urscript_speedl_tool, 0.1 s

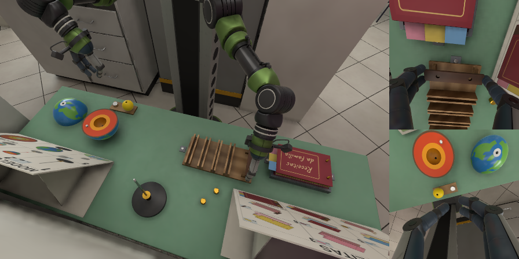R -354 461 545, 0 100 0, -89 0 45, 17, tips 0 -18 145, 12 16 146, -12 16 146. L 178 608 276, -1 100 0, -28 0 -96, 105, tips 0 61 145, 12 -61 147, -12 -61 146. Base. Camera 653, -1 83 55, 100 1 0

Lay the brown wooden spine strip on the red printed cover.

speedl(in_tool([0.000, 0.000, 0.000, 0.00, 0.00, 0.00]), a=5) # right
rq_move(220) # right
set_thumb([0.000, 0.000, 0.000]) # right
set_index([0.000, 0.000, 0.000]) # right
set_middle([0.000, 0.000, 0.000]) # right
speedl(in_tool([0.201, -0.038, -0.039, 0.00, 0.00, 0.00]), a=5) # left
rq_move(73) # left
set_thumb([0.000, 0.000, 0.000]) # left
set_index([0.000, 0.000, 0.000]) # left
set_middle([0.000, 0.000, 0.000]) # left
set_base([0.000, 0.000, 0.00])
